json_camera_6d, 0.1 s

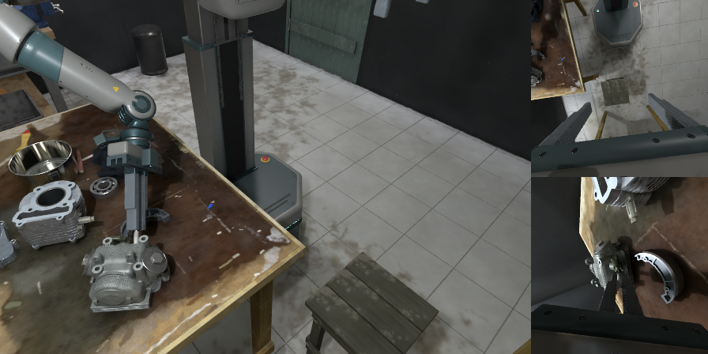R -274 101 727, 7 98 -19, 28 16 95, 12. L 256 -323 633, -1 74 67, 76 -43 49, 128. Camera 633, 1 -75 -67
{"right": {"position": [-0.274, 0.101, 0.727], "rotation": [-0.959, 0.115, 0.260, 0.276, 0.161, 0.947], "gripper": 0.012}, "left": {"position": [0.256, -0.323, 0.633], "rotation": [-0.654, -0.508, 0.560, 0.756, -0.433, 0.491], "gripper": 0.128}}

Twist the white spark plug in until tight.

{"right": {"position": [-0.274, 0.102, 0.727], "rotation": [-0.953, 0.004, -0.302, -0.295, 0.199, 0.935], "gripper": 0.012}, "left": {"position": [0.256, -0.323, 0.633], "rotation": [-0.655, -0.507, 0.561, 0.756, -0.432, 0.492], "gripper": 0.128}}
